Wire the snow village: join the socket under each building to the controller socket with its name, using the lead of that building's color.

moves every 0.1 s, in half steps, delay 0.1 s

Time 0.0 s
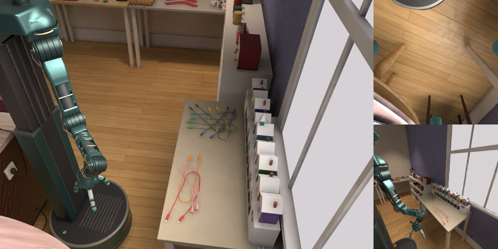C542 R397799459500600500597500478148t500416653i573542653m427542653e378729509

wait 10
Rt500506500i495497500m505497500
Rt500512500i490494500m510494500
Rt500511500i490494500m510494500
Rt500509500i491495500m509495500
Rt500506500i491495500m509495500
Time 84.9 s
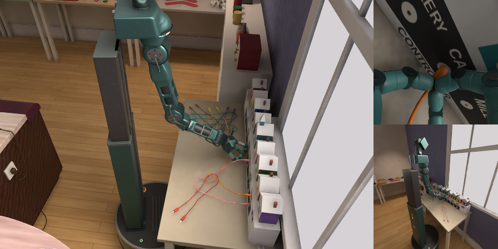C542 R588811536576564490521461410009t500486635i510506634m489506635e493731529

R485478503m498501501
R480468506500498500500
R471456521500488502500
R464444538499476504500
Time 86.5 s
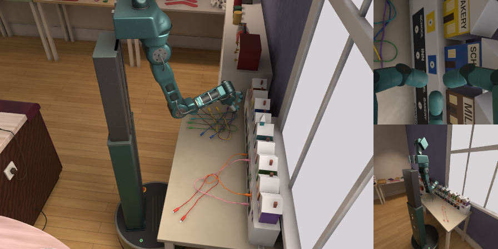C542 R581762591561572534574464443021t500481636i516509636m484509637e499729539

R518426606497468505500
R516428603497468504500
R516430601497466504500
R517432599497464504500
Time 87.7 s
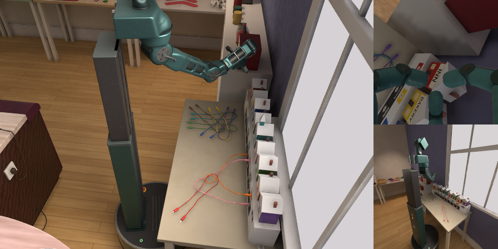C542 R587732636527578556595469497021t500481636i516509636m484509637e534697568

R500502500
R500508500e498508500
R500516500e498518500
R500526498e500528500
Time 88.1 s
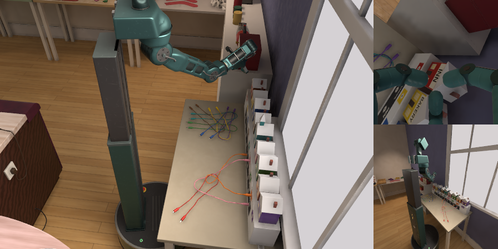C542 R587734636528578556595469497021t500481636i516509636m484509637e534698568

R500532498e500534500
R500538500e500540500
R500546500e500544500
R500554500e498548500
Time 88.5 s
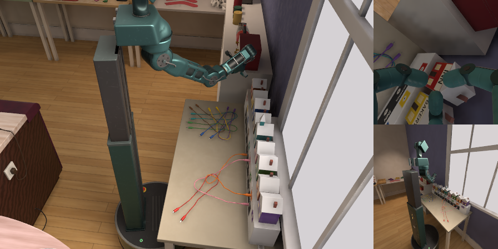C542 R587740636527578556595469497021t500481636i516509636m484509637e534704568

R500554500e498548500
R500550500e498548500
R500548500e500546500
R500546500e500546500
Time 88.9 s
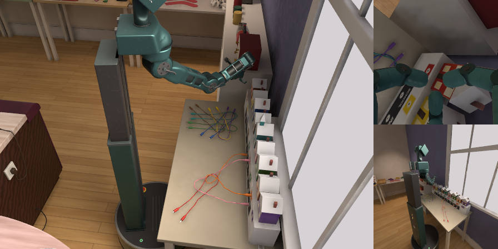C542 R587751636528578556595469497021t500481636i516509636m484509637e534714568

R500546500e500546500
R500544500e500546500
R500542500e500546500
R500544500e500546500
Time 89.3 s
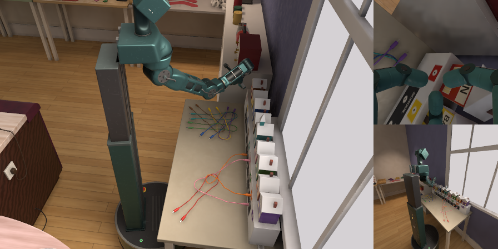C542 R587761636528578556595469497021t500481636i516509636m484509637e534723568

R500546500e500546500
R500548500e498546500
R500546500e500546500
R500546500e500546500
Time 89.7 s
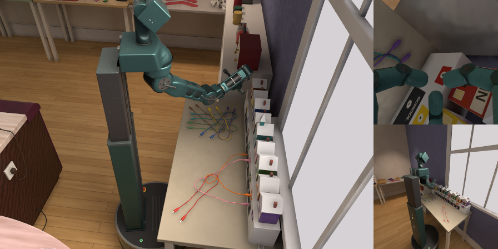C542 R587770636528578556595469497021t500481636i516509636m484509637e534733568

R500544500e500546500
R500544500e500546500
R500546500e500546500
R500548500e498546500
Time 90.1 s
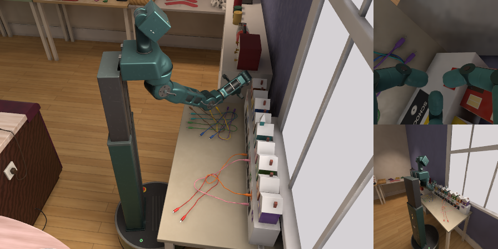C542 R587780636528578556595469497021t500481636i516509636m484509637e534742568

R500544500e500546500
R500544500e500546500
R500544500e500548500
R500546498e498548500
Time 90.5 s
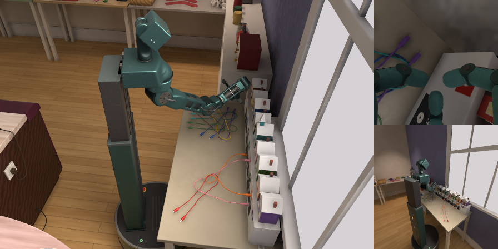C542 R587789636528578556595469497021t500481636i516509636m484509637e534751568

R500546498e498548500
R500548500e498548500
R500548500e500548500
R500548500e500548500
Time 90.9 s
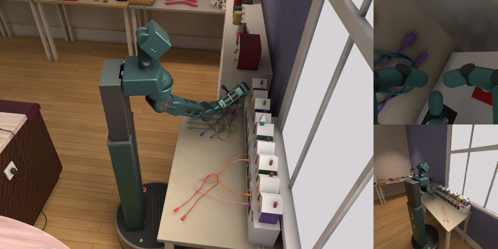C542 R587799636528578556595469497021t500481636i516509636m484509637e534761568

R500546500e500548500
R500540500e500546500
R500532500e500542502
R500524500e500530500
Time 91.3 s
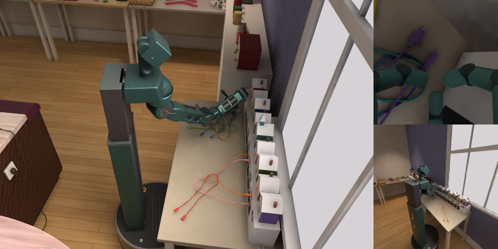C542 R587808636528578556595469497021t500481636i516509636m484509637e534771568

R500516500e500518500
hold
hold
hold
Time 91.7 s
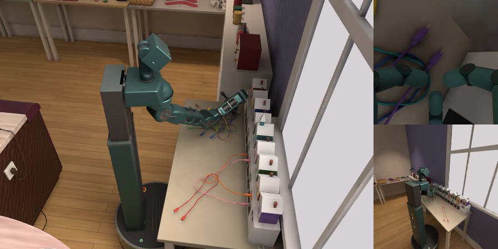C542 R587810636528578556595469497021t500481636i516509636m484509637e534775568

R505512513496502501500
R511520527491504504500
R515528538489506506500
R516534534489506506500
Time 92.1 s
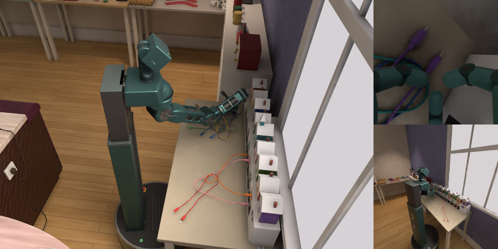C542 R588813640527580553595470496021t500481636i516509636m484509637e535772571

R510536522
R504532511
R502526502
R500516500
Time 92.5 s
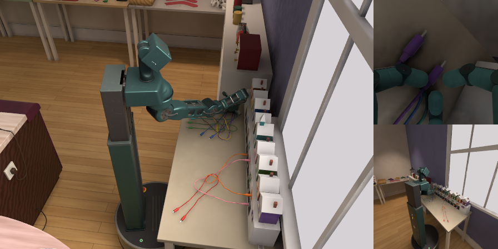C542 R590820644526583549596472496021t500481636i516509636m484509637e539761576

R500510500
Rt500501500
hold
hold
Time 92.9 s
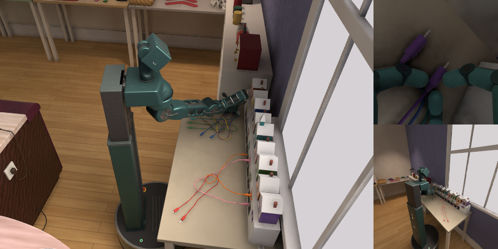C542 R590821644526583549596472496021t500481636i516509636m484509637e539760576

hold
hold
hold
R502504500t500501500i499499500m502499499
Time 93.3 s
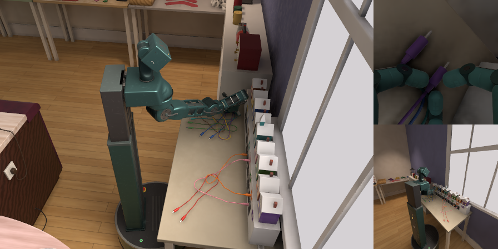C542 R590821644526583549596472496021t500482636i516509636m484509637e539760576

R504506499500502498500t500505500i496498500m505497500
R504506499
R502508500500502500500t500504500i496498500m504498500
Rt500504500i496498500m505497500
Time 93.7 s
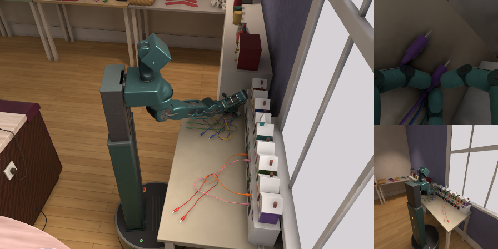C542 R590822644527583549596472495013t500485636i513508636m487507637e539760576

Rt500504500i496498500
R502504500t500505500i496498500m505497500
R502502500t500500499i499500500m501499499
R502496498t500504497i496498497m505497496
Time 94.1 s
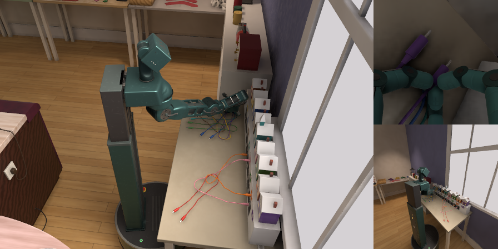C542 R591822644527583549596472495007t500487638i510506637m490506638e539759576

R502488498t500505496i495497496m507496495
R500476500i495497497
R500468500t500505497i496497498m507496495
R500476500t500505497m507496495
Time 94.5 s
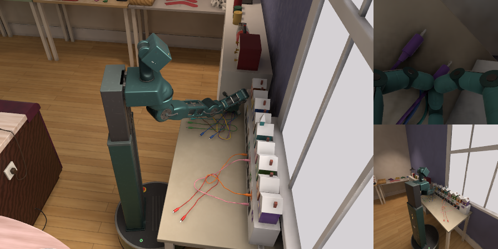C542 R591818644527583549596472495002t500488636i506503634m491505637e539761576

R500490500
hold
hold
R490486500500506498500t500506496i496498497m509495493
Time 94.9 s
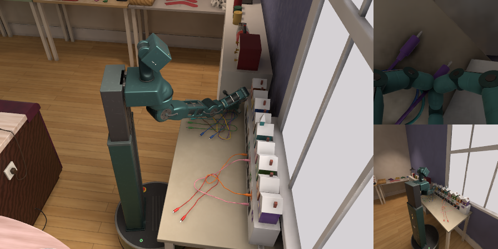C542 R591816644527583549596472494002t500489637i506503634m491505637e539761576

R480470498502514498500t500507495i495497496m510494492
R469456492505524497500m511494492
R466448487505534495500t500509494i493496495m513493490
R462448478507544493500i492495494m513492489
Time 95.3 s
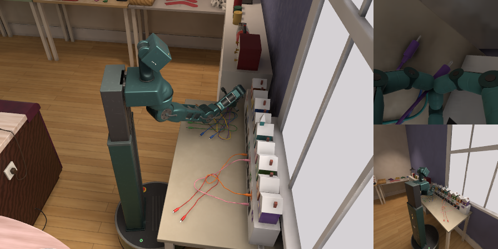C542 R586808642536581546593470479001t500489637i505503634m491505637e531774573

R462448468510554492500t500510493m514492488
R462452456508562489500i491495493
R466454448508570489500m515492488
R469458443506574491500
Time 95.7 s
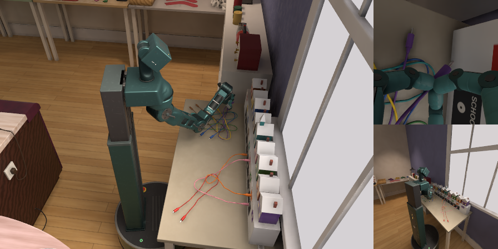C542 R580800635555577533578467447001t500490637i505503633m491505637e522785570

R473464440503576495500
R480470437500574498500t500510493
R482476435500574500500
R486480440500568500500t500509494i493496495m513492490
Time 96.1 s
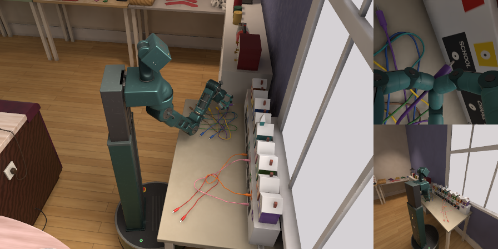C542 R575792621567574502539467414001t500490637i505503633m491505637e513791571

R486484446500562500500t500510493i491495494m514492489
R491488453498552500500t500509493i492496494m513492489
R494494460498542500500t500508494i494496496m512493491
R495496475500528500500
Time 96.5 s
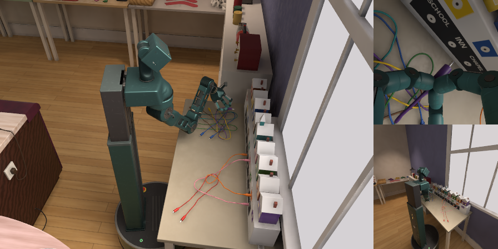C542 R572789609561574473499467406001t500490637i505503634m491505638e510791574

hold
hold
R500500500498500500500
hold
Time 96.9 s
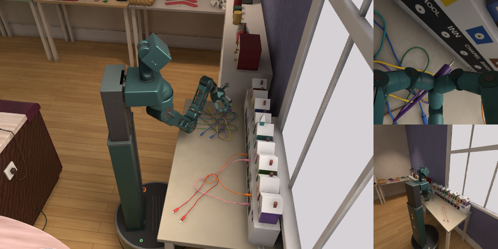C542 R572789607560574470493467406001t500490637i505503634m491505638e510791574

hold
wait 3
R500502498
Re499498496
Re497494493
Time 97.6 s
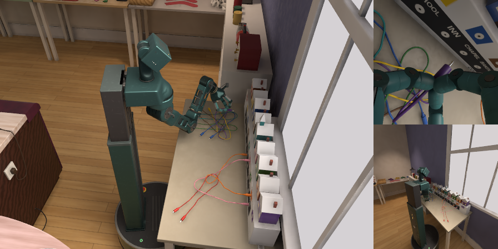C542 R572789607560574469493466406001t500490637i505503634m491505638e509791574

Re495490493
Re494490491
Re492488488
Re492486488
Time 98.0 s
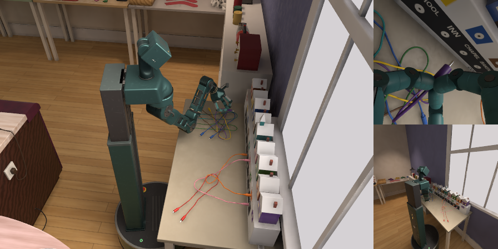C542 R572789607560574469493466406001t500490637i505503634m491505638e508789573

Re491482486
R500502500e489480484
Re487478483
Re487476481
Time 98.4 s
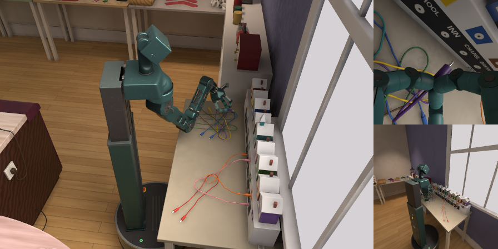C542 R572789607560574469493466406001t500490637i505503634m491505638e506786570

Re487474481
Re487472481
Re487472481
Re487470483
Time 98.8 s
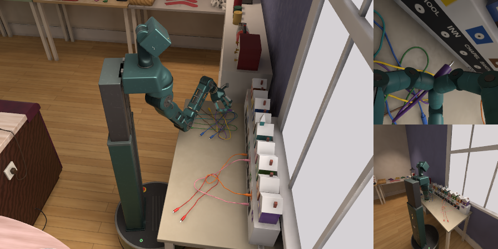C542 R572789607560574469493466406001t500490637i505503634m491505638e504780567

Re487470483
Re489468484
Re489468484
Re489466485
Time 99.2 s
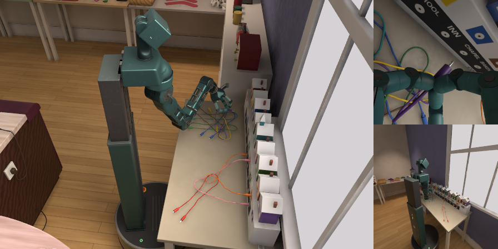C542 R572790607560574469493466406001t500490637i505503634m491505638e501774564

Re489466485
Re491464486
Re491464486
Re492462488
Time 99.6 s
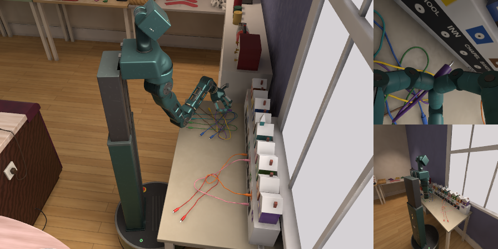C542 R572790607560574469493466406001t500490637i505503634m491505638e498765560

Re492462488
R500500500e492462490
Re494462491
R500498500e495466493
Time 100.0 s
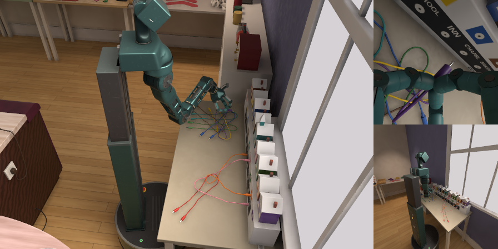C542 R572790607560574469493466406001t500490637i505503634m491505638e497759559

Re495472493
Re497478495
Re499482496
hold
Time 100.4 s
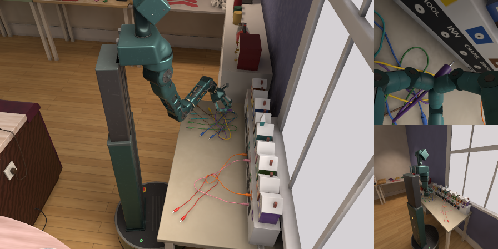C542 R572790607560574469493466406001t500490637i505503634m491505638e496753557

R500498500e498490498
Re500492498
hold
hold
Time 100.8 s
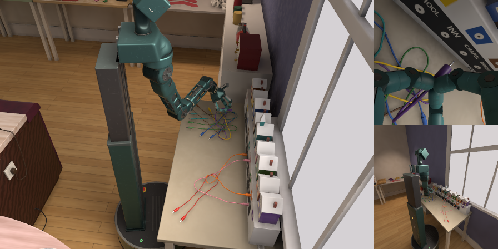C542 R572790607560574469493466406001t500490637i505503634m491505638e496751557

hold
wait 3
R494494470505512507500
R486488438509526516500
R479486410515536519500
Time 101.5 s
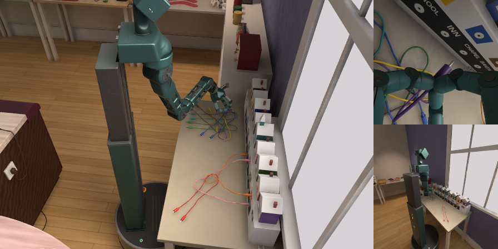C542 R571789604556576468489468406001t500490637i505503634m491505638e496752554

R477488400515540519500i493496495m512493490
R475488393515540517500t500510493i492495494m514492489
R474488395513538515500i491495493m515491488
R474490395510538512500t500511492i490494492m515491487
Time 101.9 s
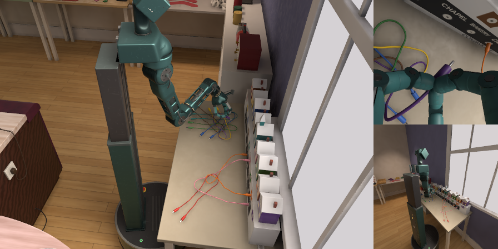C542 R565786583536586465468476408001t500490637i505503634m491505638e492755545

R476492395508538510500
R476494393507536505500
R477496393507532505500
R475496393504530503500
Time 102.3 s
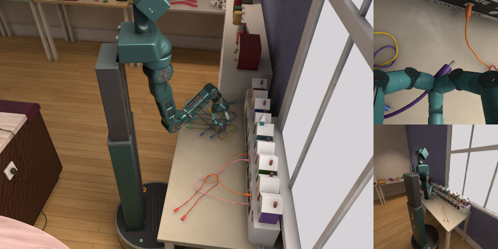C542 R561785564523590464449479416001t500490637i505503634m491505638e488756538

R475498393504528503500
R475500393502526502500
R477500393500522500500t500510493i492495494m514492489
R476500395500522500500t500511492i491495492m515491487
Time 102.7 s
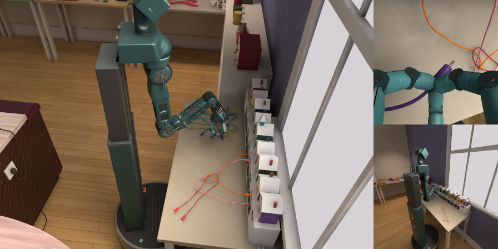C542 R554785539512592463433481429001t500490637i505503634m491505638e478758531

R474500395500522500500i490494492
R475500393498522502500t500510493i492495494m514492489
R477500393494522501500t500511492i490494492m515491487
R476500395494522499500
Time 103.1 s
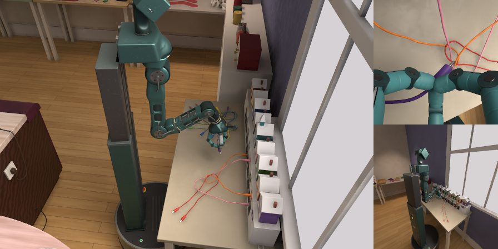C542 R550785520507592462424481438001t500490637i505503634m491505638e473758530

R474498395492520498500m516491486
R474498395492520500500t500510492i491495493m514492488
R472498394492520500500t500509494i493496495m513493490
R472500394492520500500t500510492i491495493m514492488
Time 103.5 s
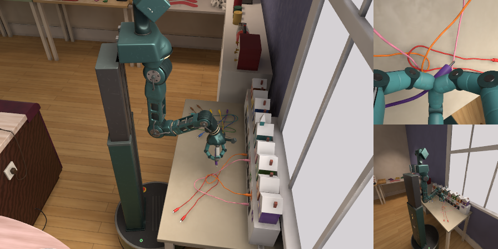C542 R544785498502591458415479451001t500490638i505503634m491505638e472757531

R470500394492518500500t500511492i490494492m515491487
R470500396492514500500m516491486
R469498400494510501500t500510492i491495493m514492488
R471498409494506501500t500509493i493496494m513493489
